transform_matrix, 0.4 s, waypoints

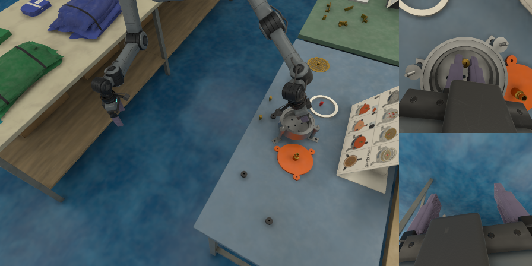R 483 -325 30, 9 11 -99, -99 -9 -9, 94. L 587 554 96, -2 47 -88, 100 5 0, 13. Base. Camera 1257 115 1041, -54 -3 -84, 2 100 -5
right matrix: 0.100 -0.991 0.085 0.483 -0.990 -0.091 0.105 -0.325 -0.096 -0.095 -0.991 0.030; gripper: 0.094
left matrix: -0.044 0.999 -0.022 0.587 0.881 0.049 0.470 0.554 0.470 0.001 -0.882 0.096; gripper: 0.013
base: 0.000 0.000 0.000

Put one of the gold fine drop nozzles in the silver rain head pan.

left matrix: -0.044 0.999 -0.022 0.587 0.875 0.049 0.481 0.553 0.481 0.002 -0.877 0.082; gripper: 0.000
